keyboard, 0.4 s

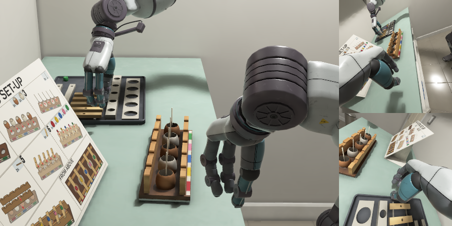R -185 469 1240, 1 100 -1, -31 -1 -95, 25, tips 21 35 153, 34 81 154, 9 80 154. L 110 417 678, 0 100 0, 41 0 -91, 20, tips 21 -38 153, 30 -78 155, 6 -78 154. Base. Camera 559, 1 38 92, 100 -2 0

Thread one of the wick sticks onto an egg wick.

R> a42 f14 w34 q14
